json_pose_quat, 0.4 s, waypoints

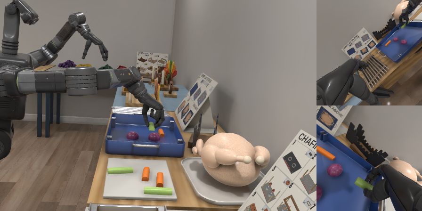R 581 -263 968, 0 0 -100, 96 -28 0, 15, tips 15 31 124, 24 61 126, 7 61 125, -10 42 56, -22 42 51. L 421 291 1183, 0 0 -100, -91 42 0, 96, tips 15 12 123, 21 -106 124, 4 -106 125, -13 -107 122, -28 -104 102. Base. Camera 113 -1554 1349, 35 91 -21, 94 -34 8
{"right": {"position": [0.581, -0.263, 0.968], "rotation": [0.002, 0.800, 0.600, 0.000], "gripper": 0.015, "thumb": [0.015, 0.031, 0.124], "index": [0.024, 0.061, 0.126], "middle": [0.007, 0.061, 0.125], "ring": [-0.010, 0.042, 0.056], "little": [-0.022, 0.042, 0.051]}, "left": {"position": [0.421, 0.291, 1.183], "rotation": [0.001, -0.539, 0.842, 0.000], "gripper": 0.096, "thumb": [0.015, 0.012, 0.123], "index": [0.021, -0.106, 0.124], "middle": [0.004, -0.106, 0.125], "ring": [-0.013, -0.107, 0.122], "little": [-0.028, -0.104, 0.102]}, "base": [0.000, 0.000, 0.000]}

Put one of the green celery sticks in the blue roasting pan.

{"right": {"position": [0.603, -0.114, 0.961], "rotation": [0.002, 0.797, 0.604, -0.002], "gripper": 0.001, "thumb": [0.016, 0.044, 0.120], "index": [0.023, 0.053, 0.123], "middle": [0.006, 0.054, 0.122], "ring": [-0.010, 0.042, 0.057]}, "left": {"position": [0.421, 0.292, 1.183], "rotation": [0.001, -0.540, 0.842, 0.000]}}
